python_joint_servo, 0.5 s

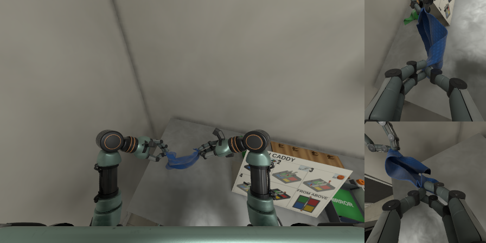R joints -1 4 133 49 -107 65, 400 -91 1081, 19 67 -71, 81 -52 -28, 0, tips 0 -7 145, 12 6 147, -12 -5 144. L joints -1 1 133 46 -109 14, 400 82 1082, 19 -67 -72, -95 6 -32, 0, tips 0 6 146, 12 -5 146, -12 -4 147. Torso joints 836. Base. Head 0 49. Camera 137 -2 1594, 66 0 -75, 0 -100 0
right.servo_j([-0.025, 0.077, 2.319, 0.860, -1.863, 1.140])
right.gripper.move(0.000)
right.move_thumb(0.000, -0.007, 0.145)
right.move_index(0.012, 0.006, 0.147)
right.move_middle(-0.012, -0.005, 0.144)
left.servo_j([-0.025, 0.019, 2.323, 0.806, -1.895, 0.242])
left.gripper.move(0.000)
left.move_thumb(0.000, 0.006, 0.146)
left.move_index(0.012, -0.005, 0.146)
left.move_middle(-0.012, -0.004, 0.147)
torso.move(0.836)
base.move(0.000, 0.000, 0.000)
head.move(0.000, 0.849)

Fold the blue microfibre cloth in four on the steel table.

right.servo_j([-0.011, 0.081, 2.296, 0.862, -1.858, 1.137])
right.move_thumb(0.000, 0.002, 0.141)
right.move_index(0.012, -0.003, 0.143)
right.move_middle(-0.012, -0.007, 0.143)
left.servo_j([-0.011, 0.014, 2.300, 0.800, -1.895, 0.237])
left.move_thumb(0.000, -0.016, 0.133)
left.move_index(0.012, 0.011, 0.139)
left.move_middle(-0.012, 0.014, 0.138)
base.move(-0.122, 0.053, -0.142)
